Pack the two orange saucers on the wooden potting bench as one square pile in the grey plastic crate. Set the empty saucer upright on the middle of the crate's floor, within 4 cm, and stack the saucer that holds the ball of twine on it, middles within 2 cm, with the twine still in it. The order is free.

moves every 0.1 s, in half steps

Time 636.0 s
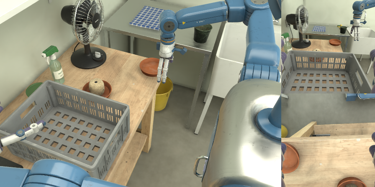C545 R534677462507600500463502407126t500425646i512574647m488574647e613600453 L421629354541508591591500459126t500575645i512426647m488426647e475593284

R527496497498500498500 L521514496498498491500
Rt500498499i500502499m500502499 L520526494496498487500
Rt500490494i500510495m500510495
Rt500481487i500520488m500520488
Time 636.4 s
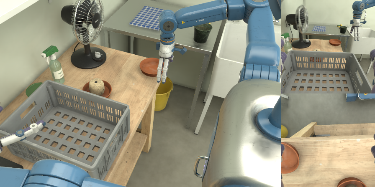C545 R534676463508600499463502407126t500420643i512579644m488579644e612597453 L420630354540508591591498460126t500575645i512426647m488426647e475593283

Rt500477483i500525484m500525484
Rt500482485i500520486m500520486
Ri500512491m500512491
hold
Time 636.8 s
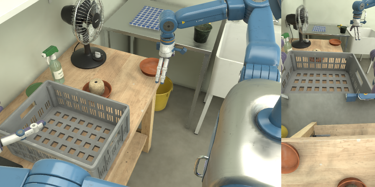C545 R534676463508600499463502407126t500399626i512601630m488601630e612597453 L421629354541508591591498459126t500575645i512426647m488426647e475593283

hold
L521516496
R527496499500500500500
R522498511504500503500
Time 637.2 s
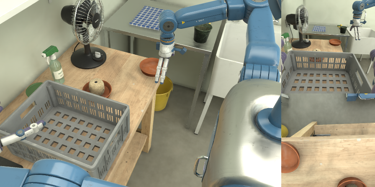C545 R533676463507600500464502407126t500399626i512602629m488602629e612597453 L420630354541508591591498460126t500575645i512426647m488426647e475593283

R513498527509496506500
R503498547516494511500
R493494568526490515500
R485490587533484519500
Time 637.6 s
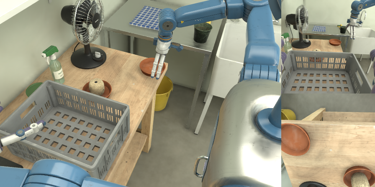C545 R528676477497599515469514406126t500399626i512602629m488602629e611596453 L420630354540508591591498460126t500575645i512426647m488426647e475593283

R476480599541480520500
R468468612548472524500
R459454616553464523500
R451442613557458521500
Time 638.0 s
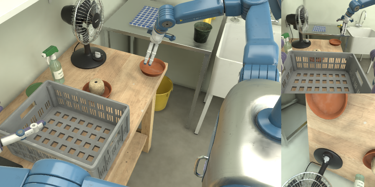C545 R515668503475585546486544411126t500399626i512602629m488602629e609593453 L421629354540508591591498460126t500575645i512426647m488426647e475593283

R445430601560452518500
R442422586562444514500
R442420566564436506500
R446426544564430498500
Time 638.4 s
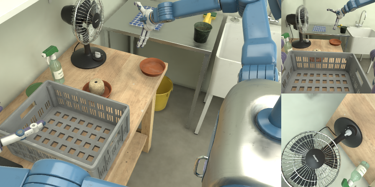C545 R497652521445557560517579441126t500399626i512602629m488602629e605590452 L420629354540508591591498460126t500575645i512426647m488426647e475593283

R455438520561428492500
R470454496558426483500
R487476475558422477500
R498492461552412465500
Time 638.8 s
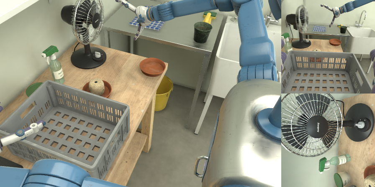C545 R484647519420544542547588498126t500399626i512602629m488602629e600590453 L420629354540508591591498460126t500575645i512426647m488426647e475593283

R525520464543420445500
R561548471535436434500
R574554476531442435500
R583554484527448436500
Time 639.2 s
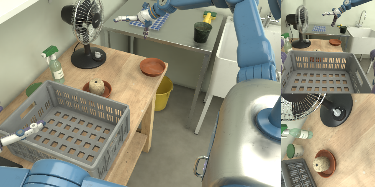C545 R493659515432571519570556545126t500399626i512602629m488602629e595588452 L420629354540508591591498460126t500575645i512426647m488426647e475593283

R589550493522454439500
R593542502517462442500
R592532508515470446500
R590522510512476449500
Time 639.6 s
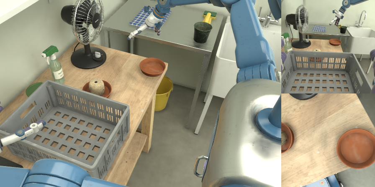C545 R510669517461591514570519569126t500399626i512602629m488602629e592588452 L420630354541508591591498460126t500575645i512426647m488426647e475593283

R580514510510482457500
R568506507507488467500
R551502502505492476500
R535498499503496486500
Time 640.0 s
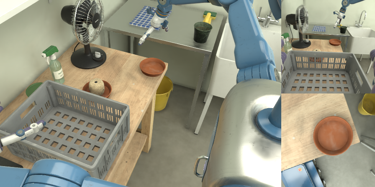C545 R521671520479596516565502576126t500399626i512602629m488602629e590588452 L420630354541508591591498459126t500575645i512426647m488426647e475593283

hold
hold
R516496493500502498500
hold
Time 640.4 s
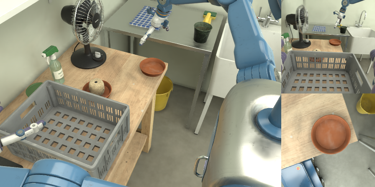C545 R521671520481597516565500576126t500399626i512602629m488602629e589588452 L420630354541508591591498459126t500575645i512426647m488426647e475593283

hold
R516504491e444512495 L521524496e485574515
R516518491e444526495 L521538496e485588515
R514532493e442540495 L519550496e485602515
